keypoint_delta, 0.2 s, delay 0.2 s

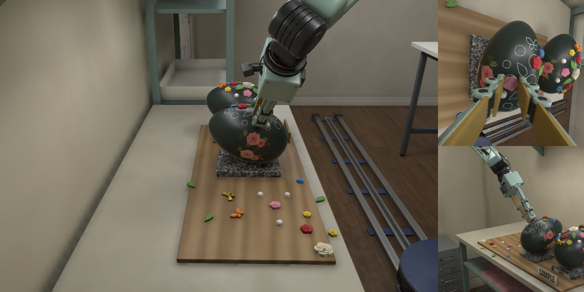R 109 377 997, -13 76 63, 11 -62 77, 27. Base. Camera 1446, 0 43 90, 100 1 0

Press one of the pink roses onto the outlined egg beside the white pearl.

R499503504501497503500504495 B500500500
